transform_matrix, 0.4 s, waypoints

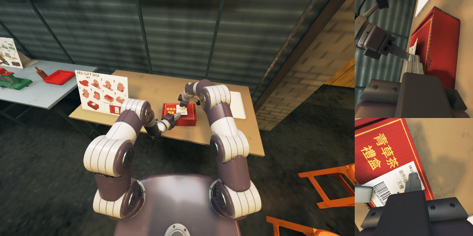R 634 -33 99, 33 22 -92, 93 -22 28, 0. L 539 -9 102, 76 -62 -20, -25 1 -97, 0. Base. Head 0 51. Camera 16 0 724, 62 0 -78, 0 -100 0
right matrix: 0.144 0.932 0.332 0.634 0.950 -0.224 0.217 -0.033 0.277 0.284 -0.918 0.099; gripper: 0.000
left matrix: -0.605 -0.249 0.756 0.539 -0.781 0.006 -0.624 -0.009 0.151 -0.969 -0.198 0.102; gripper: 0.000
base: 0.000 0.000 0.000
head: -0.002 0.899

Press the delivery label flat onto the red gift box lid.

right matrix: 0.145 0.934 0.326 0.634 0.951 -0.223 0.216 -0.034 0.274 0.278 -0.921 0.090
left matrix: -0.606 -0.251 0.755 0.539 -0.781 0.007 -0.625 -0.009 0.152 -0.968 -0.200 0.102; gripper: 0.015
